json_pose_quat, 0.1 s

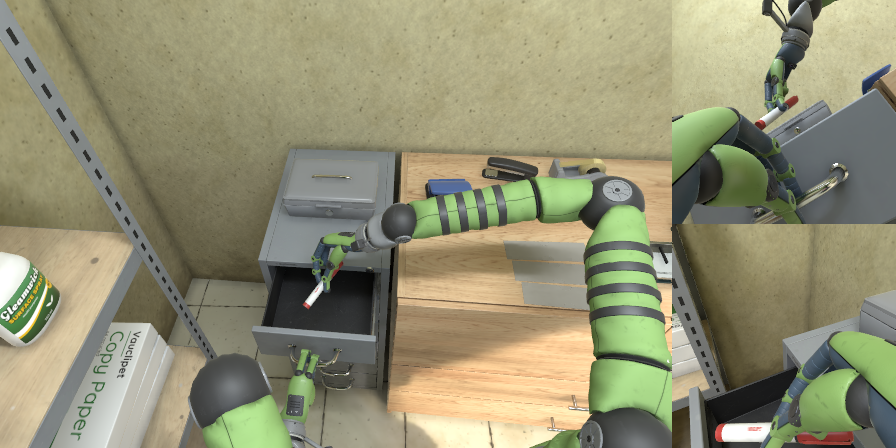R 659 -134 873, -5 52 -85, 100 9 -1, 4, tips 16 26 147, 16 54 142, 6 37 68. L 569 -18 738, 58 -58 -57, -41 41 -82, 9, tips 15 -29 147, 23 -53 144, 6 -53 144. Camera 163 159 1728, 54 -37 -75, -62 -78 -6
{"right": {"position": [0.659, -0.134, 0.873], "rotation": [0.202, -0.651, -0.709, -0.181], "gripper": 0.004, "thumb": [0.016, 0.026, 0.147], "index": [0.016, 0.054, 0.142], "middle": [0.006, 0.037, 0.068]}, "left": {"position": [0.569, -0.018, 0.738], "rotation": [0.176, -0.340, 0.819, -0.427], "gripper": 0.009, "thumb": [0.015, -0.029, 0.147], "index": [0.023, -0.053, 0.144], "middle": [0.006, -0.053, 0.144]}}

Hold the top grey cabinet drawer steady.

{"right": {"position": [0.661, -0.129, 0.797], "rotation": [0.160, -0.659, -0.720, -0.147], "gripper": 0.000, "thumb": [0.016, 0.040, 0.147], "index": [0.018, 0.041, 0.137], "middle": [0.007, 0.037, 0.067]}, "left": {"position": [0.569, -0.017, 0.738], "rotation": [0.176, -0.340, 0.819, -0.426], "gripper": 0.000, "thumb": [0.017, -0.045, 0.146], "index": [0.021, -0.041, 0.140], "middle": [0.005, -0.045, 0.140]}}
